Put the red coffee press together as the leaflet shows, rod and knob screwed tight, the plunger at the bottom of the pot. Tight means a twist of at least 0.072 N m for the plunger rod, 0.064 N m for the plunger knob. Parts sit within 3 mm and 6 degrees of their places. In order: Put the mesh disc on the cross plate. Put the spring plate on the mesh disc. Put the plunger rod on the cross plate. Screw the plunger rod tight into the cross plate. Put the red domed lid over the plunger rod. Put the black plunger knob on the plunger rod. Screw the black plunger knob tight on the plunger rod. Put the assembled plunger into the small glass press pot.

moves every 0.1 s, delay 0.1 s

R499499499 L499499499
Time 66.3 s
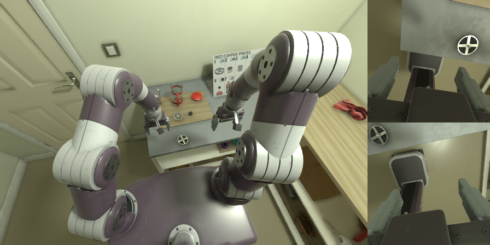C558 R548651337500600500598500522094e543537297 L466677347500600500598500522094e460561310

B500501498
B500504494
B499509488
B499513481
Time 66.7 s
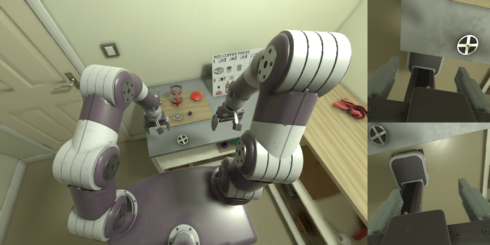C558 R547651337500600499598500522094e542537297 L466677347500600500598500522094e459561309

B499517474
B499521469
B499525463
B499529457
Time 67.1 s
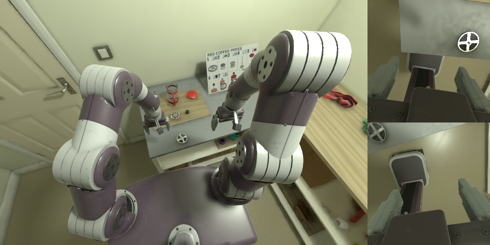C558 R547651337500600499598500522094e542537297 L466677347500600500598500522094e459561310

B499533451
R499499498 B499536446
B499539442
B499543437
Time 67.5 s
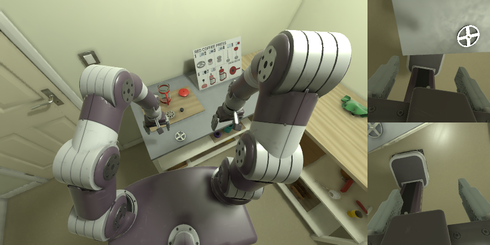C558 R547651337500600499598500522094e542537297 L466677348500600500598500522094e459561310

B499546433
B499548429
B499550426
B500552423
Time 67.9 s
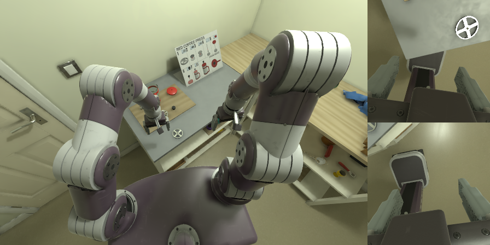C558 R547651338500600500598500522094e542537298 L466677348500600500598500522094e459561310

B500554420
B500555419
L499500499 B500556417
B500557415
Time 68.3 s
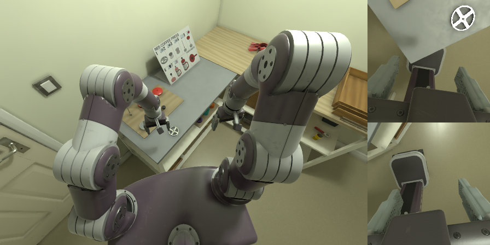C558 R547651338500600500598500522094e542537298 L466677348500600500598500522094e459561310

B500557415
B500558415
B500557416
B500556416
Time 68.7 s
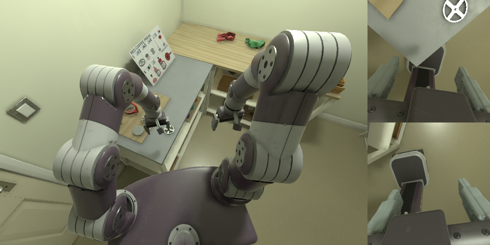C558 R548651338500600500598500522094e543537298 L466677348500600500598500522094e460561310

B500556417
B499555419
B499553422
B500551424
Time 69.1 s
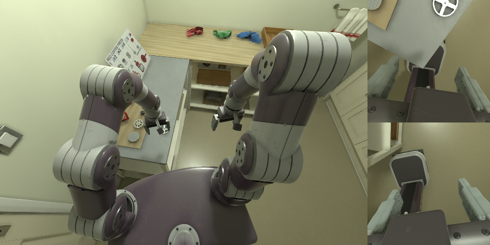C558 R548651338500600500598500522094e543537298 L466677348500600500598500522094e460561310

B500549428
B499547431
B499544434
B499541439
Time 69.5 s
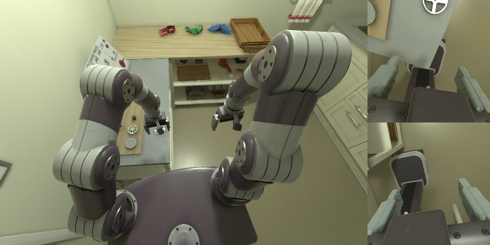C558 R548651338500600500598500522094e543537298 L467677348500600500598500522094e460561310

B499538444
B499535449
B499531454
B499527460
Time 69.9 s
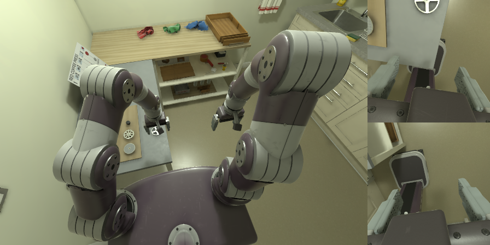C558 R548651338500600500598500522094e543537298 L467677348500600500598500522094e460561310

B499523466
B499519472
B499515477
B499511484
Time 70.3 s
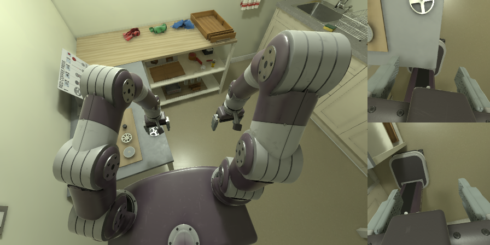C558 R548651337500600500598500522094e543537298 L467677348500600500598500522094e460561310

B500506490
hold
hold
hold
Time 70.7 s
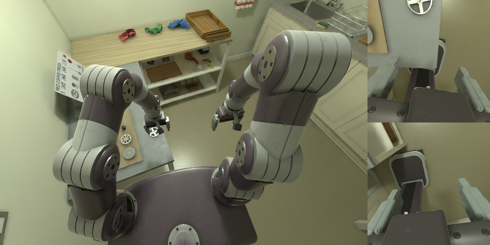C558 R548651337500600499598500522094e543537297 L466677347500600500598500522094e460561310

hold
hold
hold
hold
